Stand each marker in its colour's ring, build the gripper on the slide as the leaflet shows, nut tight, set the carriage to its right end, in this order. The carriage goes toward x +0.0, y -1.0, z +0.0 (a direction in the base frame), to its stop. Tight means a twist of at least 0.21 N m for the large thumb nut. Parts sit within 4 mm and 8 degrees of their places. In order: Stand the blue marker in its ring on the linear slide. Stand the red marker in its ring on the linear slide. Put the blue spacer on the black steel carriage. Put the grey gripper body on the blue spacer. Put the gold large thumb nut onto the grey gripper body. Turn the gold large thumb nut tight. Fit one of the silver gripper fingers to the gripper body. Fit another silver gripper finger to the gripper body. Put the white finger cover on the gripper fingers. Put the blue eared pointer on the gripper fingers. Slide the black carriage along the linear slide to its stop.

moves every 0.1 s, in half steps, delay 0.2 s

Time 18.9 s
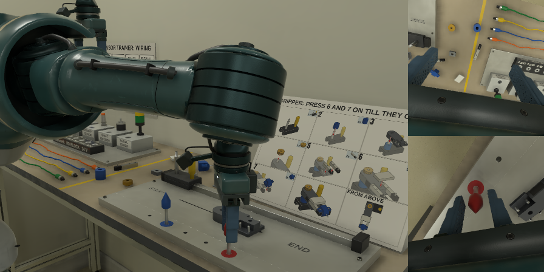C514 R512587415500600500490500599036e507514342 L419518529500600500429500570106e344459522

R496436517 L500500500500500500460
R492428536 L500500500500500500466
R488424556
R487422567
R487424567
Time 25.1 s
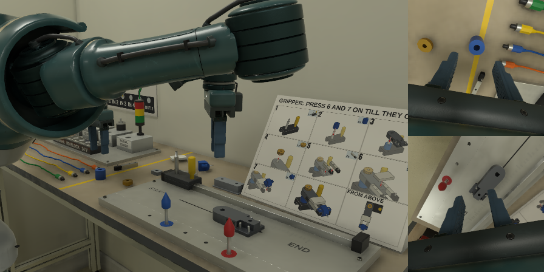C514 R507555438500600500490500599036e517500364 L420585532500600500428500569054e348518546

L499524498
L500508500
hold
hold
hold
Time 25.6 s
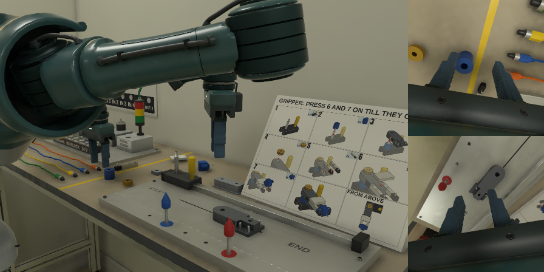C514 R507555438500600500490500599036e518500364 L420592533500600500427500569054e348520546

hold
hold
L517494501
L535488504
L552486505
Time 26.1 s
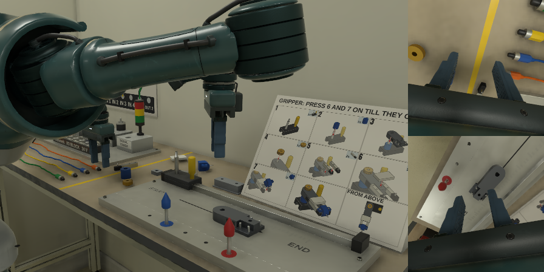C514 R507555438500600500490500599036e518500364 L422591533500600500427500569054e349520547

L556488504500502500500
L542502503
L524516500
L508516501
hold
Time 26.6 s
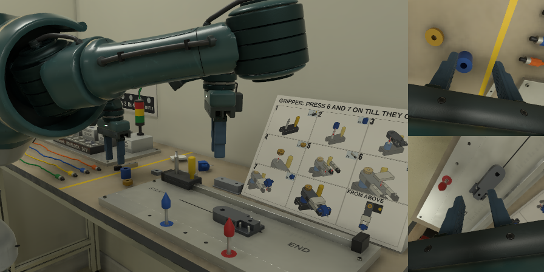C514 R507555438500600500490500599036e518500364 L432591533500600500428500569054e360520548

hold
hold
L513498502500496500500
L525498505500494500500
L531496508500492500500
L527496506500492500500
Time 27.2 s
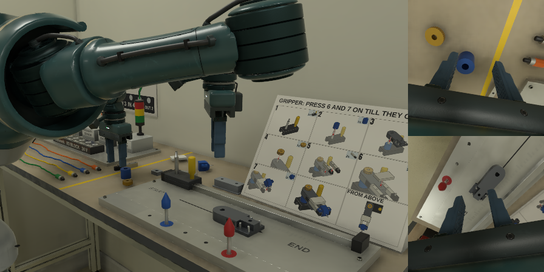C514 R507555438500600500490500599036e518500364 L434591534500600500427500568054e363521548

L517498504
hold
L500500500
hold
hold
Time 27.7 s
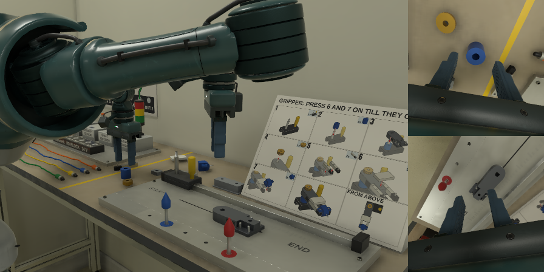C514 R507555438500600500490500599036e518500364 L438591535500600500424500565054e366521548

hold
L500512500
L500526500e503502500
L500536500
L501536502
L500536500
L500528500
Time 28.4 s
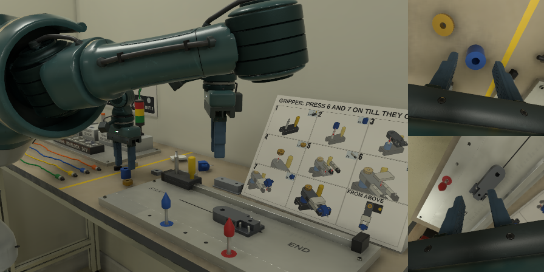C514 R507555438500600500490500599036e517500364 L438596535500600500424500565054e367523548

L499516498
L500506500
hold
hold
L500500500500500500460
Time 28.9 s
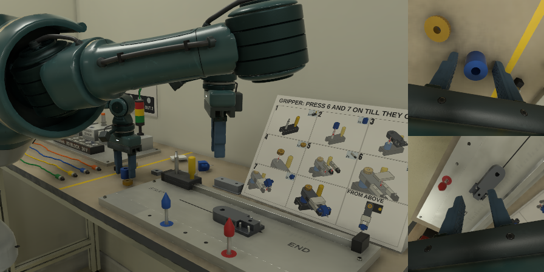C514 R507555438500600500490500599036e517500364 L438601535500600500424500565054e368525547

L500500500500500500460
L500500500500500500460
L500500500500500500460
L500500500500500500465
hold
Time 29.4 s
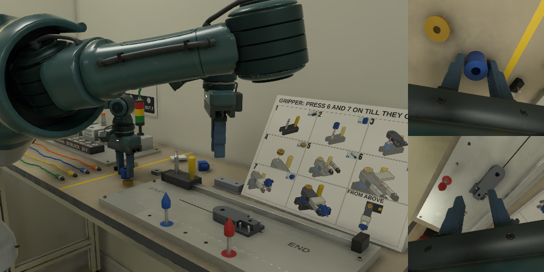C514 R507555438500600500490500599036e517500364 L438601535500600500424500565032e368525547

L500496500
L500480500
L503460497
L512434492
L527418485500502500500
L549418471500504500500
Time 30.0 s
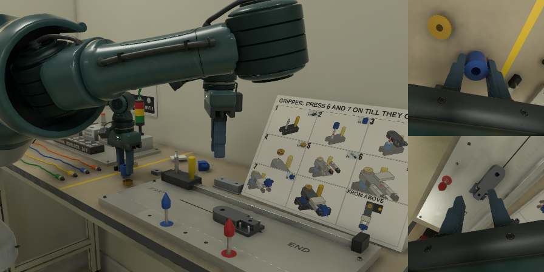C514 R507555438500600500490500599036e518500364 L439596535500600500424500565031e368522548

L568430459e567466495
L580446452500504500500
L587456448500504500500
L590462445500504500500
L590464445500504500500
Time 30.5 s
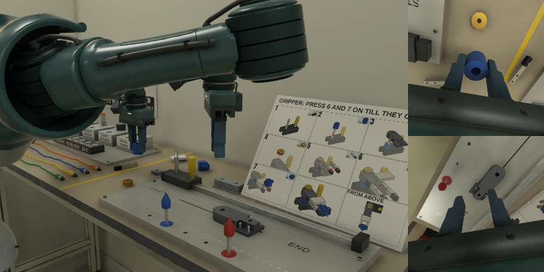C514 R507555438500600500490500599036e518500364 L454577525500600500426500567031e385515545

L587468445
L581474450500502497500e578486459
L562490462500502497500e559488464
L540504476e537496476
L519508489e516504488
